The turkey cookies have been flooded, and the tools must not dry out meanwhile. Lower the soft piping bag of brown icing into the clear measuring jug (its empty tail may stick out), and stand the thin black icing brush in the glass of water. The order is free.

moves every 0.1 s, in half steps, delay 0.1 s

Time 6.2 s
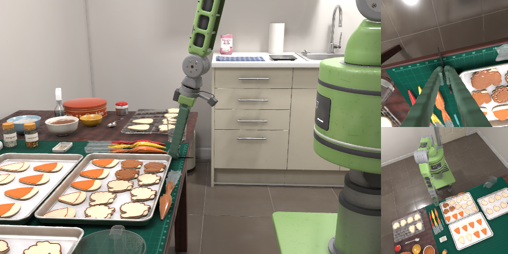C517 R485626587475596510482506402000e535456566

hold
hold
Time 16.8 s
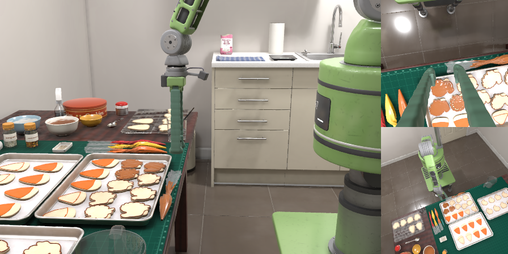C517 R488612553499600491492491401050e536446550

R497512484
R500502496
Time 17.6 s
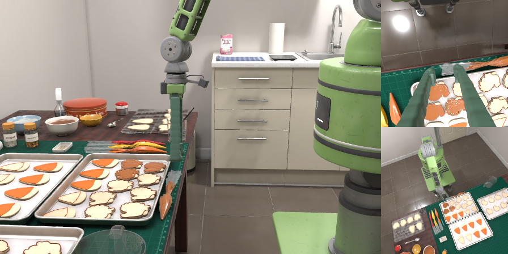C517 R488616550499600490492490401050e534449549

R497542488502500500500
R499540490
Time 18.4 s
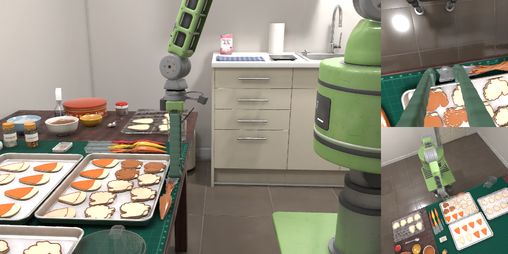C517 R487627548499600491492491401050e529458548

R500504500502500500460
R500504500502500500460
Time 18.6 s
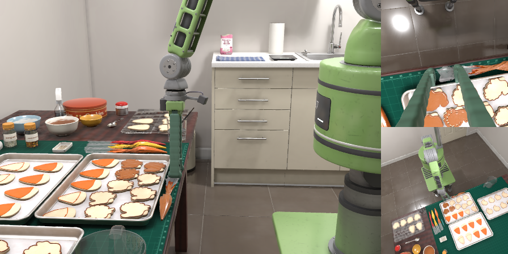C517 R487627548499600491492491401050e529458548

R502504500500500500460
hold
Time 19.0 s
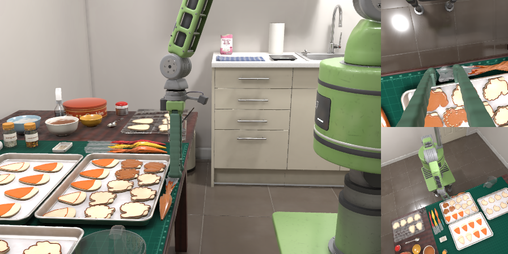C517 R487627548499600490492490401040e529457548

R500504504502500498460
hold
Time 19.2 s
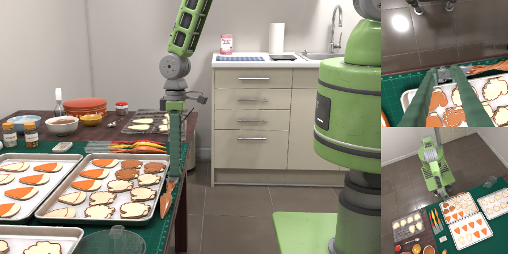C517 R487626548499600490492490401028e529458548

hold
hold
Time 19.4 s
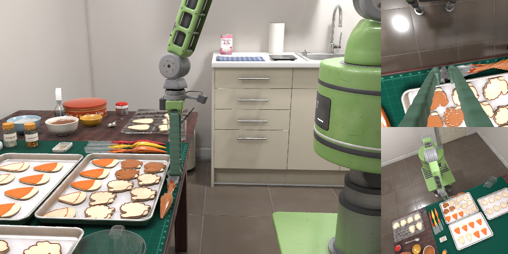C517 R487626548499600491492491401014e530457548

hold
hold
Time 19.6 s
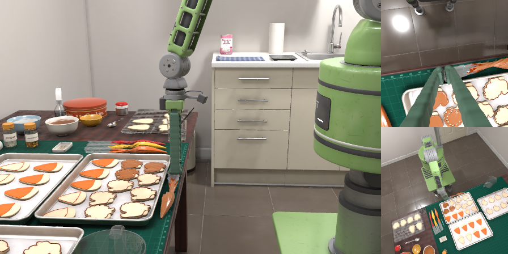C517 R487626549499600491492491401001e530457548

hold
hold
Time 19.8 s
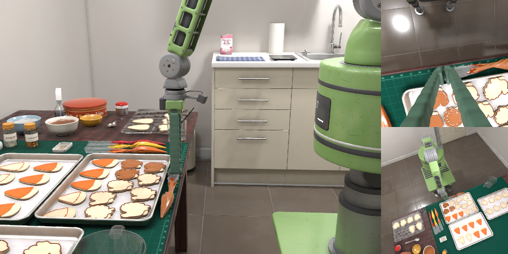C517 R487626549499600491492491401000e530457548

hold
hold
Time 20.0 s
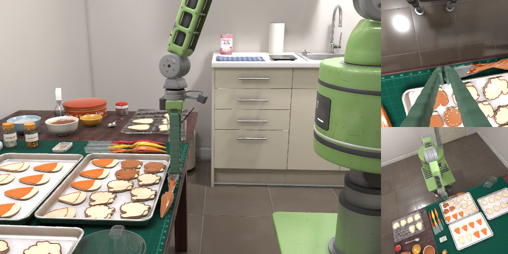C517 R487626549499600491492491401000e530457548

R502494498
R502474496504500498500
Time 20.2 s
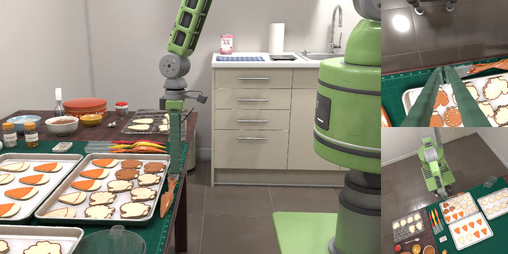C517 R487626549499600491492491401000e530457548

R501450490
R501428486504500500500
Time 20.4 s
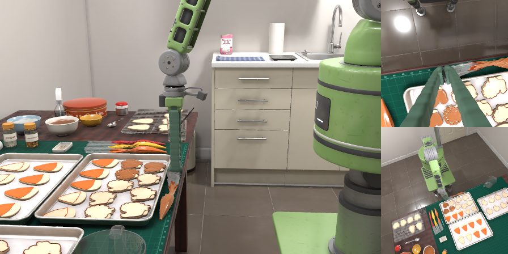C517 R487620548500600493492493401000e531452546

R498412478504500500500
R498406468506500498500
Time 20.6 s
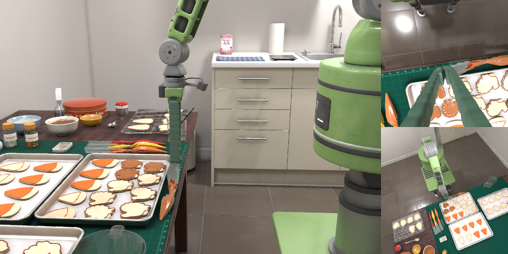C517 R487613546499600494492494400000e533448544

R497406460506500498500
R497408456506500500500
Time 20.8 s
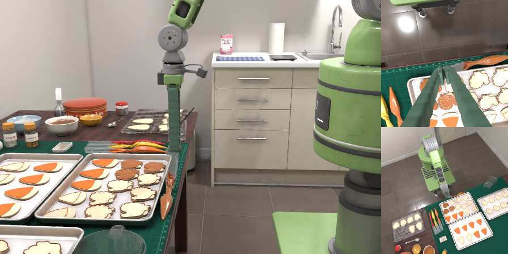C517 R487603542500600497492497400000e537440540

R496412450506500500500
R496416442506500500500
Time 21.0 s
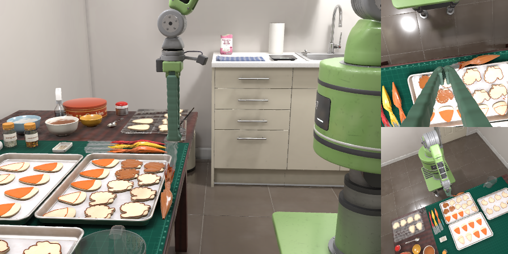C517 R486590536499600500492500400000e544430533

R495424434
R495428428
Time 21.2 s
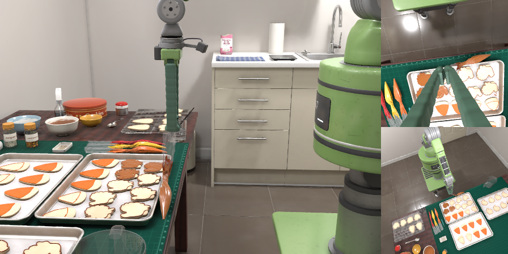C517 R486583530499600501492501400000e546427530

R495432424
R494438418
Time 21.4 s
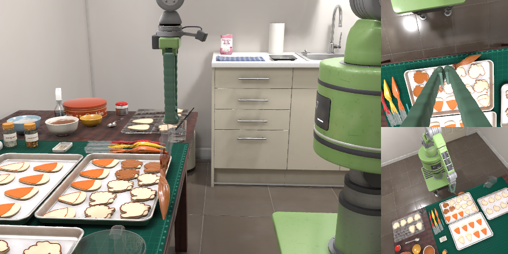C517 R485574520499600502492502400000e552421524

R494446412
R494454410
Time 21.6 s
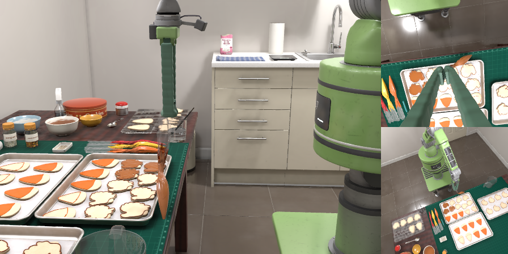C517 R484569513499600502492502400000e554420522

R493464408
R493470408
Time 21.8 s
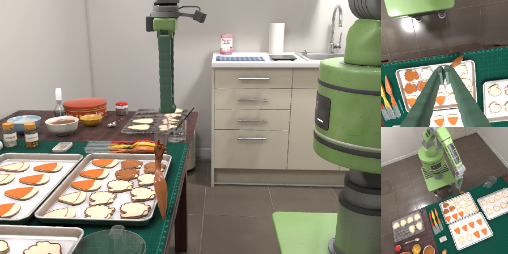C517 R483563500499600502492502400000e556418515

R494478412
R494484422
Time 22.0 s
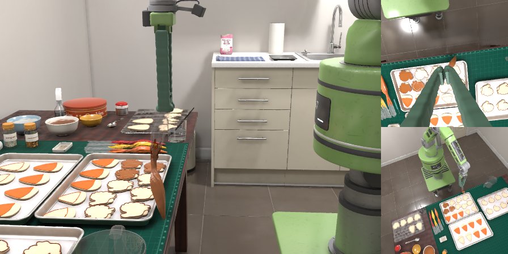C517 R483561493499600502492502400000e557419512

R496490440
R497492458
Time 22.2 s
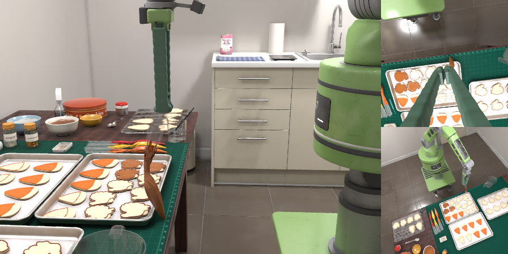C517 R482559483500600502492502400000e557420507

R499488480
R498480494
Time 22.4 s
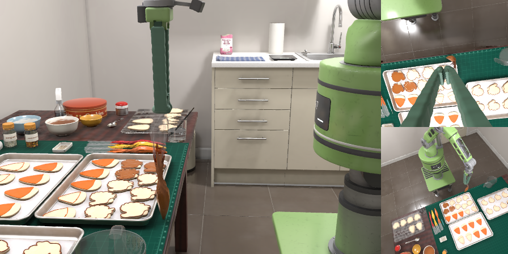C517 R482558481500600502492502400000e557420506

R498470496
R499462490498500502500
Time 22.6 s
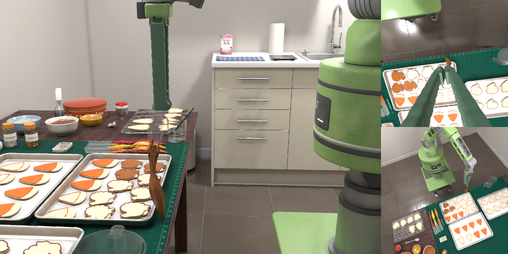C517 R482555480499600501492501400000e558419506

R499452480
R498442472498500504500
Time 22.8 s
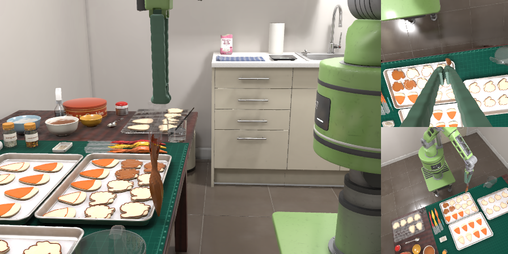C517 R482550478498600501492500400000e561417506

R497430464498500504500
R499422458498500504500
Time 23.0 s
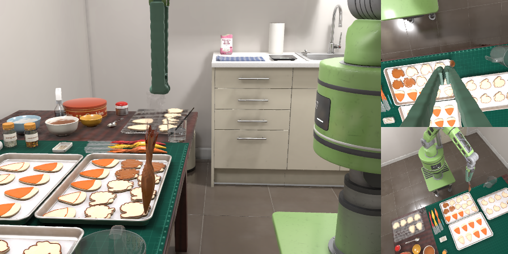C517 R481542474496600500492500400000e564415506

R496420448496500506500
R496422438494500506500
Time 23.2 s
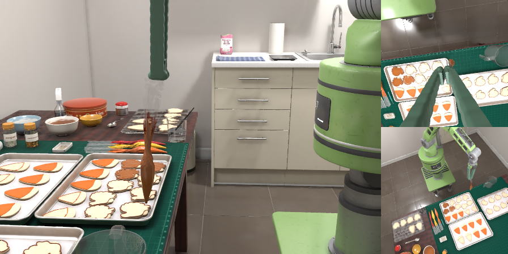C517 R481533469494600499492498400000e567412505

R497430430494500506500
R494440422494500506500
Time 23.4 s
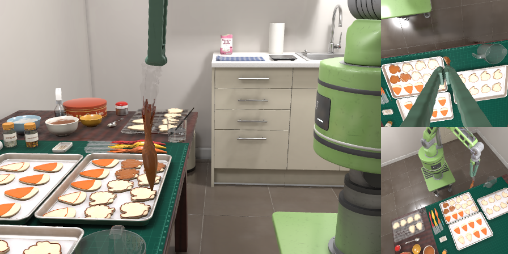C517 R481527463492600498492497400000e569412504

R494452416494500506500
R494462412494500504500
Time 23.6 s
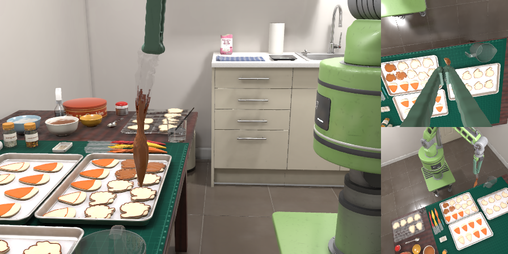C517 R480519452489599496492495400000e571412500

R493472408494500504500
R495482402494500504500
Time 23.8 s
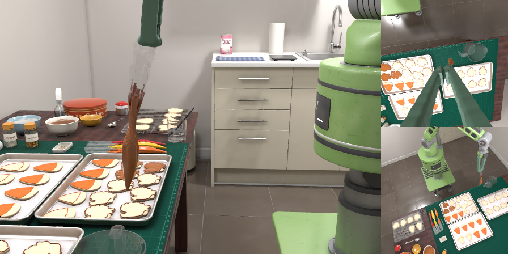C517 R479516444488599494492493401000e570413498

R495490398494498504500
R493498398494498502500
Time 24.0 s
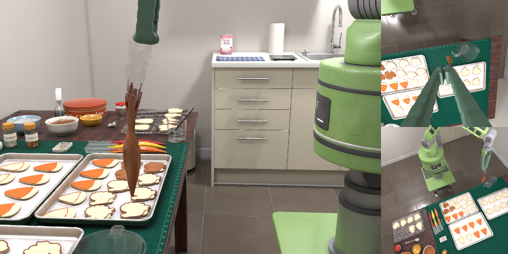C517 R478515430486599493493492401000e568417490

R493500400494500502500
R493500406494500502500
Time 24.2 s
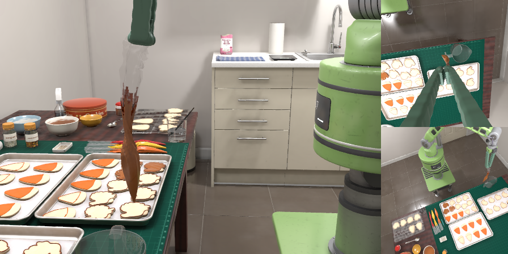C517 R478515422486599492493491401000e567420488

R496500416494500502500
R495500428494500502500
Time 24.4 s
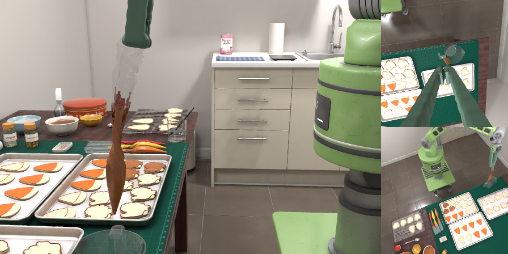C517 R477515412485598490493489401000e565425482

R496500442494500502500
R499498454
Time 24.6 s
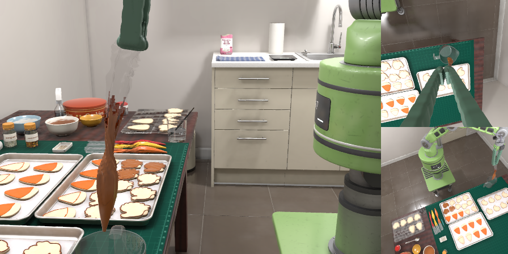C517 R476515403485598489493488401000e562432476

R498498468496498502500
R496500478
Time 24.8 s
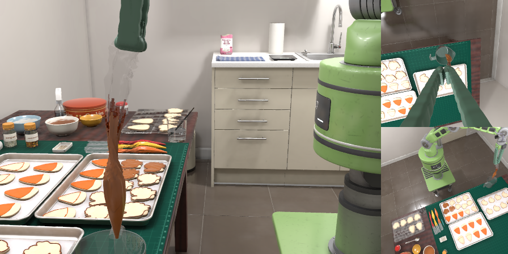C517 R476515399484598488493487401000e562435473

R499500490
hold
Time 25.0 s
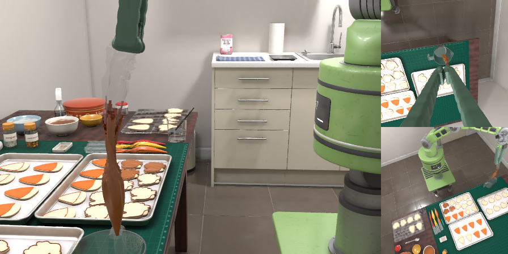C517 R476515398484598487493486401000e561435473

hold
hold
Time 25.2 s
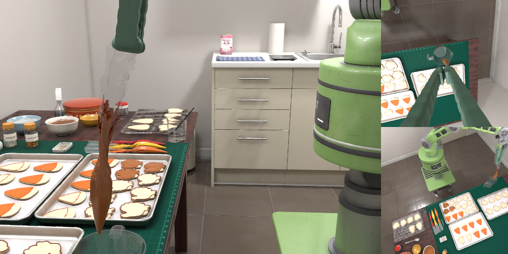C517 R476515398484598487494486401000e562435473

hold
hold
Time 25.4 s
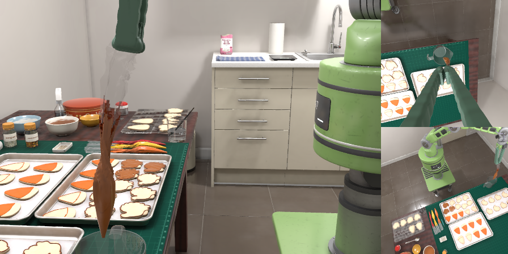C517 R476515398484598487494486401000e562435473

R504514500
R508532501
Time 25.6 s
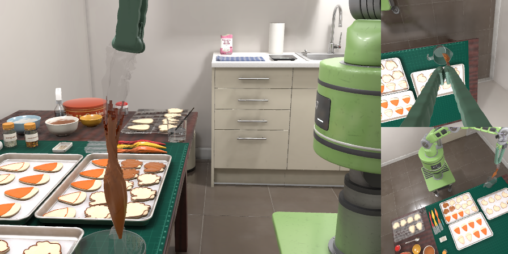C517 R476515398484598487494486401000e562435473

R510552505
R512568505
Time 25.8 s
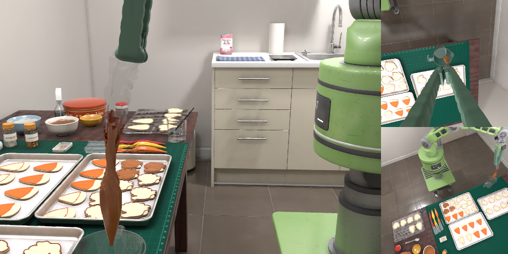C517 R478521398484598487493486401000e563434473

R508580503
R504586500
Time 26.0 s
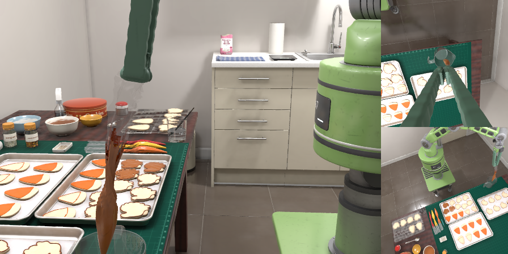C517 R479528399484598487493486401000e563433474

R500588500
R500584500
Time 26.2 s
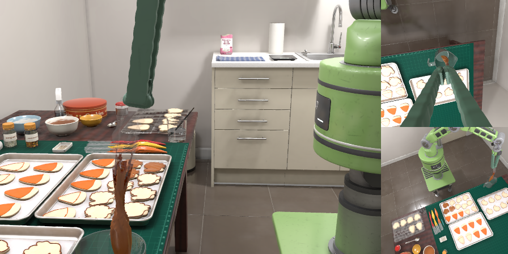C517 R479540399484598487493486401000e562436472

R500574500
R500564500
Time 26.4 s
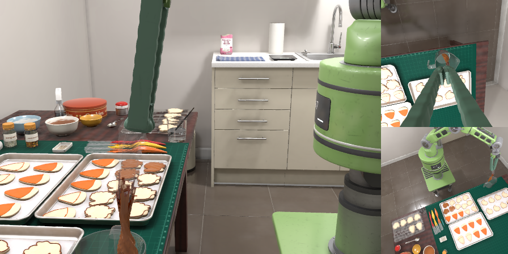C517 R479549399484598487493486401000e560438471

R500554500
R500552502
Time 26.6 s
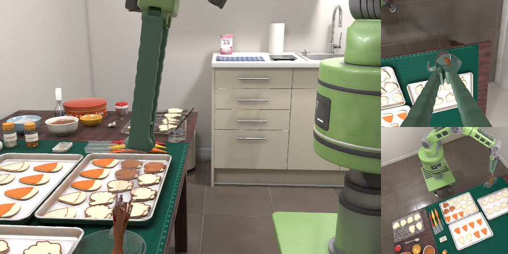C517 R479554399484598487494486401000e560440470

R500550500
R500552500
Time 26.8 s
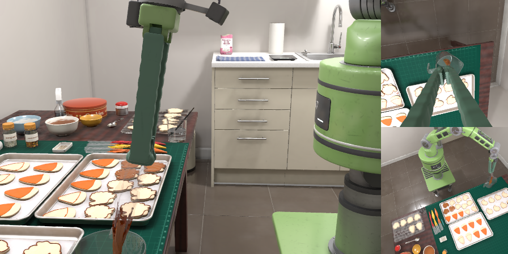C517 R479559399484598487494486401000e559442470

R500552500
R500550500
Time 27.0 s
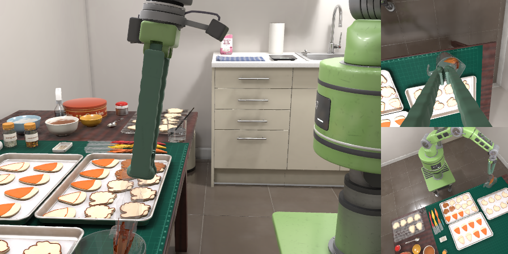C517 R479567399484598487494486401000e557445468

R500546500
R500536500
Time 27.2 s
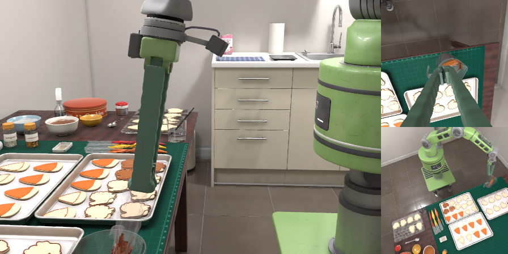C517 R479572399484598487494486401000e556448467

R500518500
R500504500
